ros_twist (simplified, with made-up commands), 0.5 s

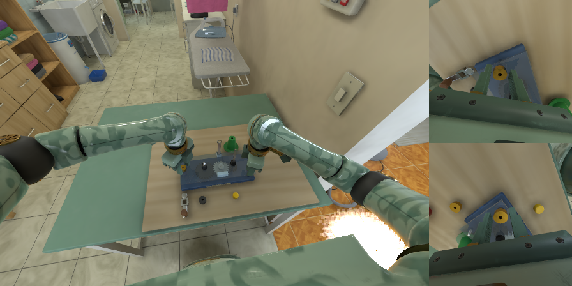R 400 -200 84, 1 0 -100, -91 41 -1, 33. L 449 48 84, -1 1 -100, 78 -63 -1, 33. Base. Head -10 51. Camera 129 -14 603, 62 -11 -78, -18 -98 0

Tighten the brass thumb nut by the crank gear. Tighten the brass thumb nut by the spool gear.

right_twist: {linear: {x: 0.000, y: 0.000, z: -0.001}, angular: {x: 0.00, y: 0.00, z: -0.26}}
right_gripper: {position: 0.000}
left_twist: {linear: {x: -0.001, y: 0.000, z: 0.001}, angular: {x: 0.00, y: 0.00, z: -0.26}}
left_gripper: {position: 0.000}
cmd_vel: {linear: {x: 0.000, y: 0.000}, angular: {z: 0.000}}
head: {pan: 0.00, tilt: 0.00}
